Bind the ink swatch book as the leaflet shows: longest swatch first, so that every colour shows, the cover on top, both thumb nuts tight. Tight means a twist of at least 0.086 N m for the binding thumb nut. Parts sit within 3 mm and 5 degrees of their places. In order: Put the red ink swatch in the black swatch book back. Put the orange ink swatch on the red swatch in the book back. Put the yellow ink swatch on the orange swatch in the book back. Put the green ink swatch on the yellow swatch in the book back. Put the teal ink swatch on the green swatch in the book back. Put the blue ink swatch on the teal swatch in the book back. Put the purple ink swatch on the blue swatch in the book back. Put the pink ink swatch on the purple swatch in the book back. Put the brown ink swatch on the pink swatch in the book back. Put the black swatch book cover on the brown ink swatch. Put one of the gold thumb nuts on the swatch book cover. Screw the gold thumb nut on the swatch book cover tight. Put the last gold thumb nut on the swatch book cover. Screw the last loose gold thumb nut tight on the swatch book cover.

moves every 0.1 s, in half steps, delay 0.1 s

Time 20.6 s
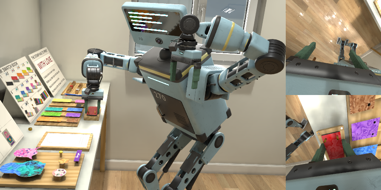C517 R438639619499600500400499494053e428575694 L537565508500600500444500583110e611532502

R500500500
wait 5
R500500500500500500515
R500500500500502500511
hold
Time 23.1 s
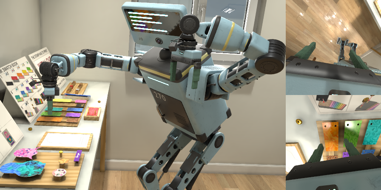C517 R386633593501600500486500599067e424574658 L537565508500600499444500583110e611532502

R493518497500512502500
R498506500
hold
hold
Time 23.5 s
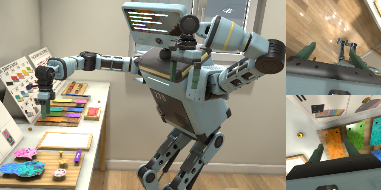C517 R384636592500600500495500600067e424575657 L537565508500600500444500583110e611532502

hold
R494508501500500500503
R490514502
R492522502500500500495
R498524499500500500494
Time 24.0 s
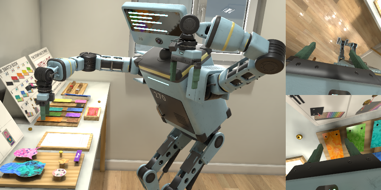C517 R383639592500600500495500600070e424577657 L537565508500600500444500583110e611532502

R500518500
R500506500498500500485
R500502500
hold
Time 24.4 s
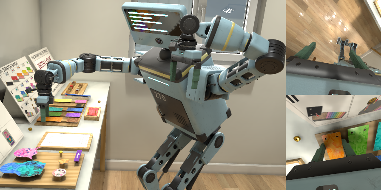C517 R383641592500600499495501600054e424578657 L537565508500600500444500583110e611532502

hold
R500498500
R500482500500498500500
R505464503500490502500
R530448514500466500500
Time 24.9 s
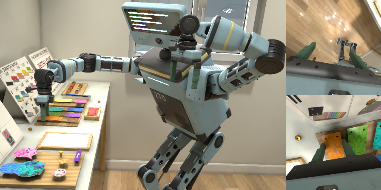C517 R383638592500600499492500600053e424576658 L537565508500600500444500583110e611532502

R560444527502440500500
R585460540502424500500
R599484547500420498500e506484585
R606498551500420498500
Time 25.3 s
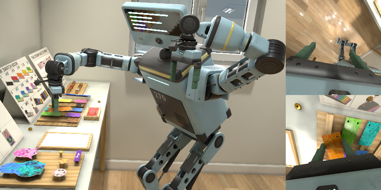C517 R399630600499600500444500583053e424571673 L537565508500600500444500583110e611533502

R608500551501420498500
R608500551501420498500
R608500549501420498500
R606504549500420498500e515502554
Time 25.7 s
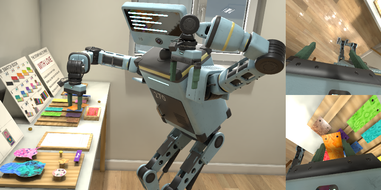C517 R422630611499600500407499537053e427572688 L537565508500600500444500583110e611533502

R597508547500426498500e513502546
R572514535500446500500e509506531
R544518521502468500500e503506514
R518512508501486498500
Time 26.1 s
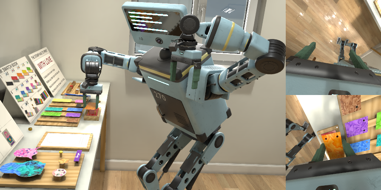C517 R438632619499600500400499497053e429573695 L537565508500600500444500583110e611533502

hold
R502502500
hold
R500500500500498500500
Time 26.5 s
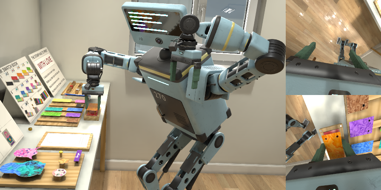C517 R438633619500600500400500496053e429573695 L537565508500600500444500583110e611532502

hold
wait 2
R500500498
R497500497
R497502497
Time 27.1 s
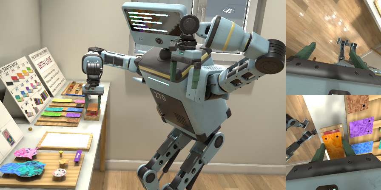C517 R438633619500600500400500495053e429573695 L537565508500600500444500583110e611532502

R500506498
R500510500
R500512500
R500512500
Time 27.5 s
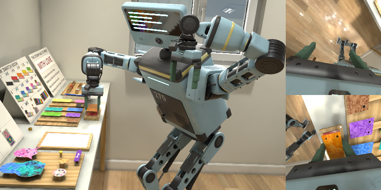C517 R438634619500600500400500495053e429574695 L537565508500600500444500583110e611532502

R500510500
R500510502
R500510502
R500510500
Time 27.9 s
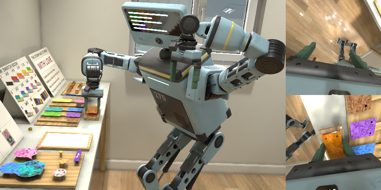C517 R438637619500600500400500495053e429575695 L537565508500600500444500583110e611532502

R500510500
R500508500
R500504500
hold
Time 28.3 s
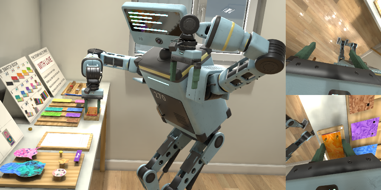C517 R438638619500600500400500495053e429575695 L537565508500600500444500583110e611532502

hold
R500500500500500500514
R500500500500500500511
hold
hold
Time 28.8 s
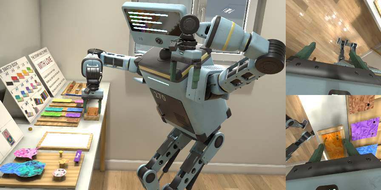C517 R438638619500600500400500495064e429575695 L537565508500600500444500583110e611532502

R500490500
R500472500
R483462514500512500500
R452460542500534500500
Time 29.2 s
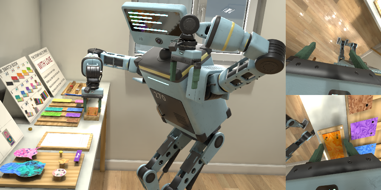C517 R438635619500600500400500495064e429574696 L537565508500600500444500583110e611532502

R425470567500554500500
R412486580500566500500e535504570
R407496585500570500500e535506562
R407498585500568500500e531508552
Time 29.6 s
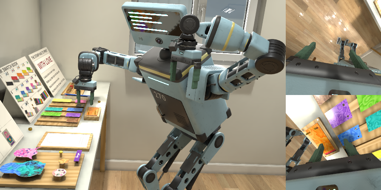C517 R421629633500600499407500536064e436574710 L537565508500600500444500583110e611532502

R407500585502568500504e526508539
R407500585502570501500e519506528
R407500585502570501500e515506521
R407498584500568502500e509504512
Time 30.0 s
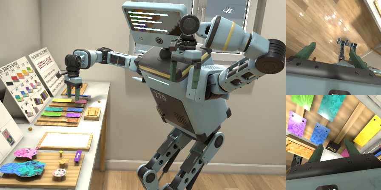C517 R401629651500600500437500578068e441576717 L537565508500600500444500583110e611532502

R408504581500568502500e501502504
R412514578500566502500e497502497
R430526562500554502503e492502494
R461534536502536501500
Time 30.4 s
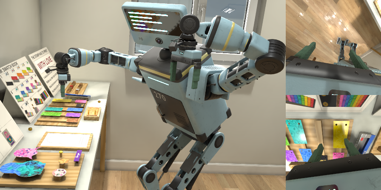C517 R382631668500600499482501598069e441577717 L537565508500600500444500583110e611532502

R484528512502518501495
R496516501
hold
R500500500500500500500
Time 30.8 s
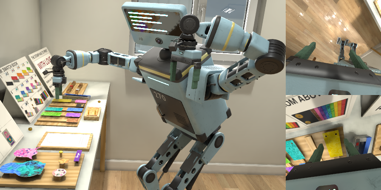C517 R379636671500600500494500600066e441577716 L537565508500600500444500583110e611532502

hold
hold
hold
R501508498
R501518496500500500503
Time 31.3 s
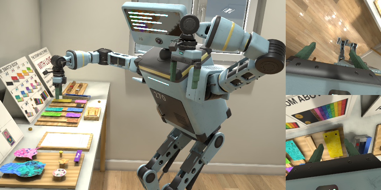C517 R379636671500600500494500600066e440577716 L537565508500600500444500583110e611532502

R501524498
R500526498500500500495
R500518500
R500508500500500500482
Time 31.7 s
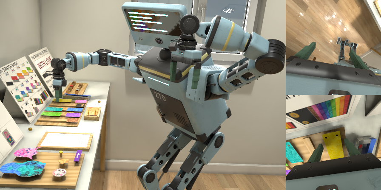C517 R379641671500600500494500600064e440578716 L537565508500600500444500583110e611532502

hold
hold
hold
R500498500
R500482500500498500500
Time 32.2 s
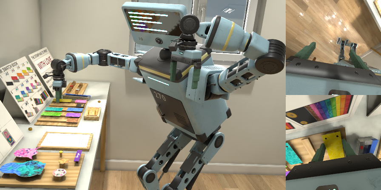C517 R379641671500600500494500600053e440578716 L537565508500600500444500583110e611532502

R505464495500492500500
R527448475500472500500
R551442453500450500500
R573460434500436500500
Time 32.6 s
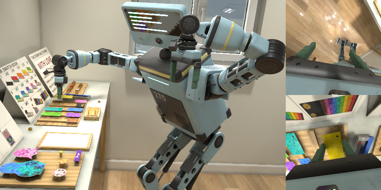C517 R384631666499600500474500597053e441577717 L537565508500600500444500583110e611532502

R586484420500432498500
R593498416500432498500
R593500416500432498500e489490486 Le500500500
R595500414500432498500e482486475
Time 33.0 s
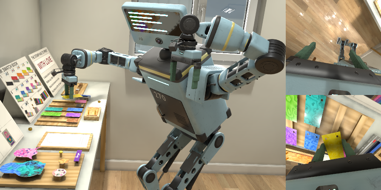C517 R404629649499600500431499572053e440576716 L537565508500600500444500583110e611532502

R593500415500432498500e476488467
R595502414500430498500e472490457
R593502416500432498500e467490448
R590504419500434498500e465490438
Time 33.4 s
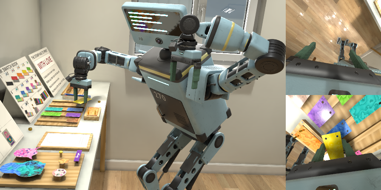C517 R424629631500600500404499529053e434573707 L537565508500600500444500583110e611533502

R583506425498438499500e468490432
R561512445498456500500
R535516467500476500500
R515512486500488498500
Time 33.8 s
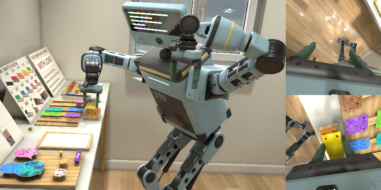C517 R437632619499600500400499495053e429572695 L537565508500600500444500583110e611532502

R503506497
hold
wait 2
R500502500
R500506500
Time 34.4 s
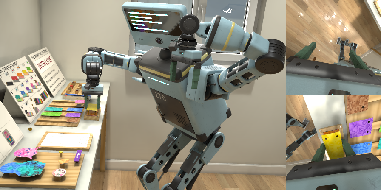C517 R438632619500600500400500493053e429573695 L537565508500600500444500583110e611532502

R500510500
R500510500
R500510500
R500512500
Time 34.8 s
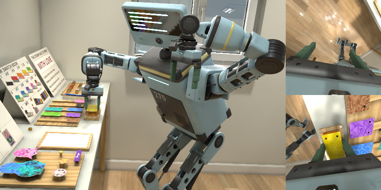C517 R438634619500600500400500493053e429574695 L537565508500600500444500583110e611532502

R500512500
R500510500
R500510500
R500510500
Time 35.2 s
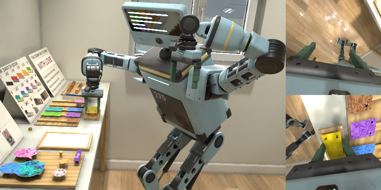C517 R438637619500600500400500493053e429575695 L537565508500600500444500583110e611532502

R500508500
hold
R500502500
hold
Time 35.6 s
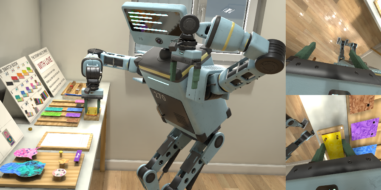C517 R438638619500600500400500493053e429575695 L537565508500600500444500583110e611532502

hold
R500500500500500500514
R500500500500500500511
hold
hold
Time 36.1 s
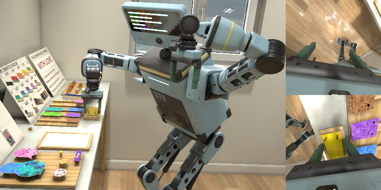C517 R438638619500600500400500493064e429575695 L537565508500600500444500583110e611532502

R500490500
R500472500
R481462496500516500500
R445462492500544500500
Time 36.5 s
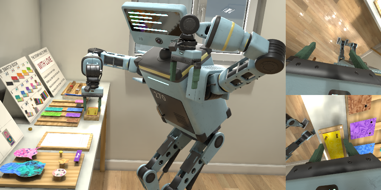C517 R436633619500600500400500498064e429574695 L537565508500600500444500583110e611532502

R413472488500568500500e498484490 Le498500500
R398486487500578500500e494490483
R394494486500582502504e492494475
R394498486500582500500e490494467
